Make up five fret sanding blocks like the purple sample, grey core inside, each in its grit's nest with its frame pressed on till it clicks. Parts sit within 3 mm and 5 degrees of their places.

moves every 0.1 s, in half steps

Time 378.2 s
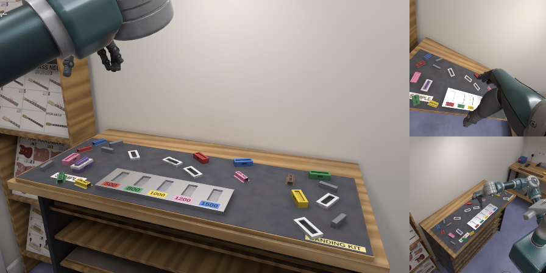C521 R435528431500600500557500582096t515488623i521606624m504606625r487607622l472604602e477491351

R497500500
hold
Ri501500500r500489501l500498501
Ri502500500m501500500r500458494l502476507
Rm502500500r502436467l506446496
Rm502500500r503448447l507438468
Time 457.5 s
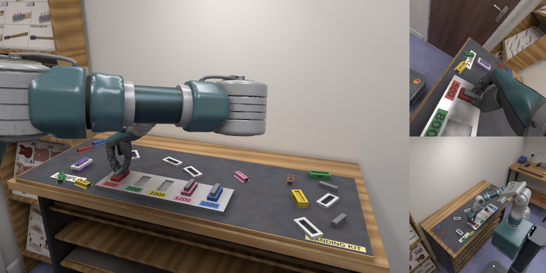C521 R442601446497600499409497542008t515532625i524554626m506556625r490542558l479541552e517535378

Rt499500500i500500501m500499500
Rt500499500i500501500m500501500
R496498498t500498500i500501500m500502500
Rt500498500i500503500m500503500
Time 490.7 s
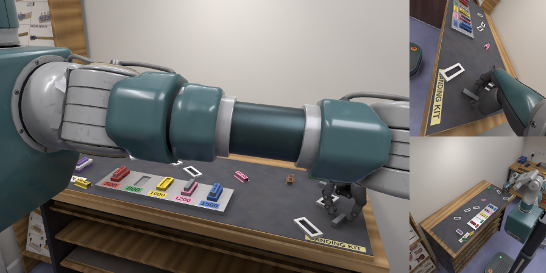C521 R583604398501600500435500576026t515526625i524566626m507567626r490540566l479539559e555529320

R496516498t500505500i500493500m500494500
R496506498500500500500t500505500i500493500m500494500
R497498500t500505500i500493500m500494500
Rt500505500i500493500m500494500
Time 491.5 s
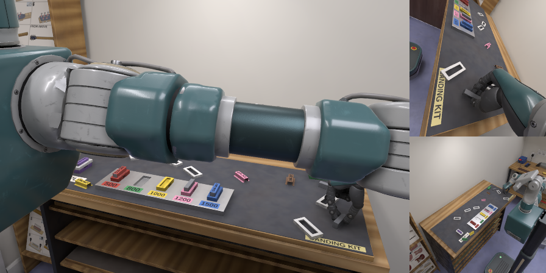C521 R583605398501600500435500576009t515532625i524555626m506556626r490540566l479539559e555530321

Rt501511497r500500497
Rl501500497
Ri499494498m500496498r500500497
Rr500500497l501501498
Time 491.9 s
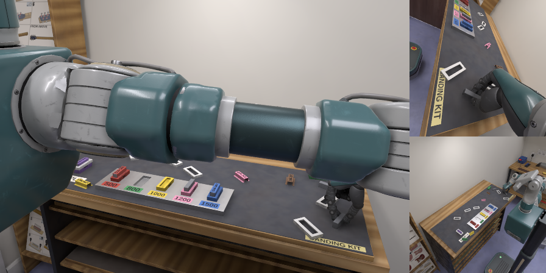C521 R583606398501600500435500576008t514533625i524555626m506557626r490540562l479539556e555530321

Rl500500498
R496498501r500500497l500500498
hold
Rr500501498l500501498
hold
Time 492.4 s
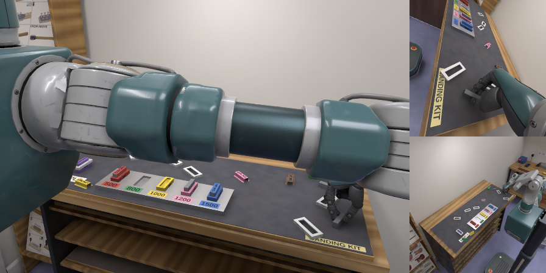C521 R583606398501600500435500576008t514533625i524555626m506557625r491540559l479540553e555530321

hold
R497468497r499501499l500501499
R494442499
R481434502500498500500
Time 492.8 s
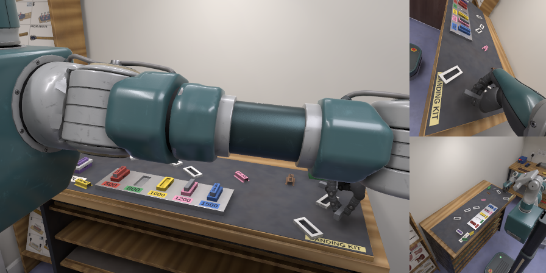C521 R583598398501600500435500576008t514533625i524555626m506557625r490541558l478541552e554529319

R464446509500494500500
R440468518500492500500
R422484524500490500500
R407494529500486500500
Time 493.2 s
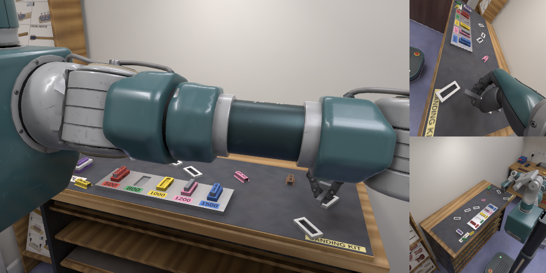C521 R570592402501600500430500572008t514533625i524555626m506557625r490541558l478541552e554527316

R399496531500486500500
R397496532500486500500
R397496532500486500500
R397496532501484502500
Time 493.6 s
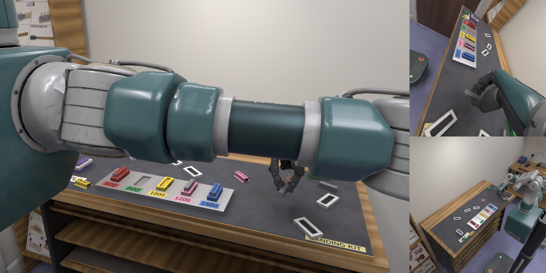C521 R549592409501600500423501564008t514533625i524555626m506557625r490541558l478541552e554528318

R397498532501486502500
R397498532500486500500
R397498532500486500500
R397498532500484500500e509508549
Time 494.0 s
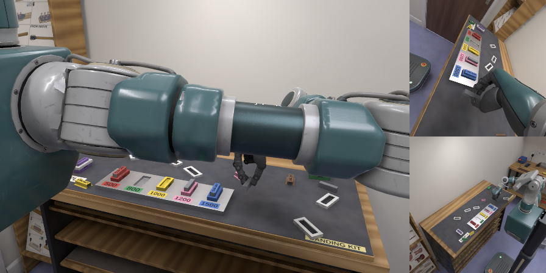C521 R528592416501600500417501555008t514533625i524555626m506557625r490541558l478541552e555530325

R397500532500486500500e506512555
R398498533500486500500e505512560
R397502532500486503500
R398500533501486502500
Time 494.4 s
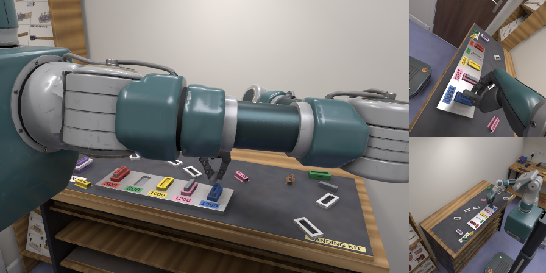C521 R507592423500600500411500546008t514533625i524555626m506557625r490541558l478541552e556533338

R396504530500486500500
R397502532500484500500
R399504531500484500500
R409508527502488499500
